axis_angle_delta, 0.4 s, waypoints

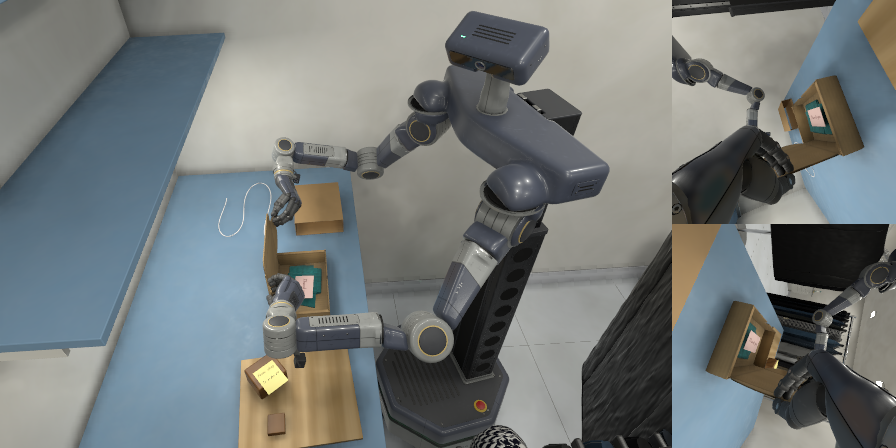R 550 -191 159, 67 55 -50, -63 78 0, 2, tips 15 35 124, 20 49 124, 5 54 124, -13 57 121, -28 51 109. L 594 87 160, 48 -72 -50, 84 55 1, 0, tips 15 -36 124, 21 -50 123, 4 -54 125, -13 -55 121, -27 -51 109. Base. Camera 575 809 1026, -15 -73 -67, -97 23 -3

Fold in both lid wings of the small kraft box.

right position: -0.8 1.6 0.0; rotation: -0.01 0.00 -1.00 22.4; gripper: 0.0; thumb: 0.1 1.4 -0.5; index: 0.0 -0.5 -0.2; middle: -0.1 -0.2 -0.1; ring: 0.1 0.0 0.0; little: 0.0 0.0 0.0
left position: -1.3 -1.3 0.0; rotation: -0.02 0.00 1.00 22.1; gripper: 0.0; thumb: 0.1 -1.3 -0.5; index: 0.0 0.3 -0.1; middle: 0.0 0.3 -0.1; ring: 0.1 0.2 -0.1; little: 0.0 -0.1 0.0
base: 0.0 0.0 0.0
